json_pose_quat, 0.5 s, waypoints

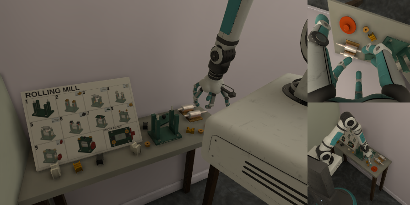R 469 -264 979, 26 -17 -95, 80 59 12, 123, tips 0 -102 141, 25 -8 146, 25 35 147, -37 51 146, -25 -8 147. Base. Camera 45 405 1364, 68 -57 -46, -64 -77 0
{"arm": {"position": [0.469, -0.264, 0.979], "rotation": [0.157, 0.454, 0.877, -0.014], "gripper": 0.123, "thumb": [0.000, -0.102, 0.141], "index": [0.025, -0.008, 0.146], "middle": [0.025, 0.035, 0.147], "ring": [-0.037, 0.051, 0.146], "little": [-0.025, -0.008, 0.147]}, "base": [0.000, 0.000, 0.000]}

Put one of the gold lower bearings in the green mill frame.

{"arm": {"position": [0.505, -0.228, 0.872], "rotation": [0.018, 0.448, 0.893, 0.029], "thumb": [0.000, -0.103, 0.140], "middle": [0.026, 0.035, 0.147], "ring": [-0.038, 0.052, 0.147], "little": [-0.025, -0.008, 0.146]}}
